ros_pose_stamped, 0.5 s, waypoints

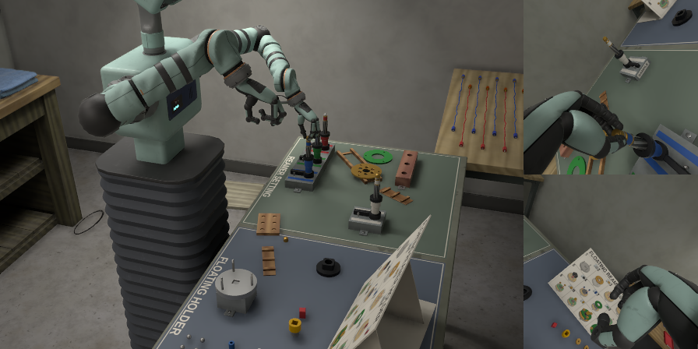R 455 -332 1393, 0 0 -100, 100 0 0, 14, tips 14 21 91, 14 58 92, 5 36 62. L 378 273 1078, -1 0 -100, -97 23 1, 6, tips 14 -30 104, 20 -48 105, 5 -50 105. Base. Camera 888 -1474 1952, -32 81 -49, 94 35 -3
right_pose: {position: {x: 0.4545, y: -0.3319, z: 1.3931}, orientation: {x: 0.707, y: 0.707, z: 0.002, w: 0.001}}
right_gripper: {position: 0.0140}
right_thumb: {thumb_x: 0.0142, thumb_y: 0.0207, thumb_z: 0.0908}
right_index: {index_x: 0.0143, index_y: 0.0581, index_z: 0.0920}
right_middle: {middle_x: 0.0052, middle_y: 0.0364, middle_z: 0.0620}
left_pose: {position: {x: 0.3779, y: 0.2728, z: 1.0785}, orientation: {x: 0.620, y: -0.785, z: -0.006, w: 0.004}}
left_gripper: {position: 0.0063}
left_thumb: {thumb_x: 0.0139, thumb_y: -0.0298, thumb_z: 0.1040}
left_index: {index_x: 0.0202, index_y: -0.0477, index_z: 0.1054}
left_middle: {middle_x: 0.0054, middle_y: -0.0498, middle_z: 0.1045}
base: {forward: 0.0000, left: 0.0000, turn_left: 0.000}

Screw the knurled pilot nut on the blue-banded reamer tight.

right_pose: {position: {x: 0.4570, y: -0.3330, z: 1.3920}, orientation: {x: 0.706, y: 0.708, z: -0.002, w: -0.002}}
right_gripper: {position: 0.0145}
right_thumb: {thumb_x: 0.0143, thumb_y: 0.0199, thumb_z: 0.0906}
right_index: {index_x: 0.0143, index_y: 0.0582, index_z: 0.0919}
right_middle: {middle_x: 0.0052, middle_y: 0.0364, middle_z: 0.0621}
left_pose: {position: {x: 0.3811, y: 0.2736, z: 1.0786}, orientation: {x: 0.188, y: -0.982, z: -0.003, w: 0.000}}
left_gripper: {position: 0.0000}
left_thumb: {thumb_x: 0.0139, thumb_y: -0.0428, thumb_z: 0.1000}
left_index: {index_x: 0.0189, index_y: -0.0410, index_z: 0.1025}
left_middle: {middle_x: 0.0045, middle_y: -0.0444, middle_z: 0.1023}
base: {forward: 0.0000, left: 0.0002, turn_left: 0.001}
